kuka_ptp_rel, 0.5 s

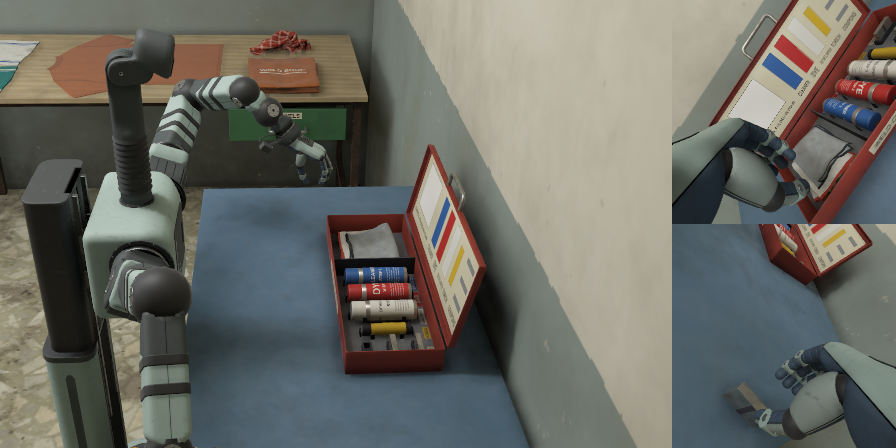R joints 156 48 -70 86 -63 -42 -73, 301 -556 79, 0 1 -100, 77 64 0, 37, tips 12 15 105, 17 64 105, 3 64 105, -11 64 102. L joints 161 74 55 129 74 -6 -44, 426 298 225, 9 -2 -100, -98 17 -9, 23, tips 13 -21 104, 18 -57 105, 3 -57 105, -11 -57 103. Torso joints 660. Base. Camera 316 -1406 1132, 8 85 -52, 100 -8 3

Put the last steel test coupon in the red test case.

R: PTP_REL {A1 -2.24, A2 1.06, A3 0.93, A4 1.30, A5 1.50, A6 3.23, A7 -1.39}
R: GRIP(37.1)
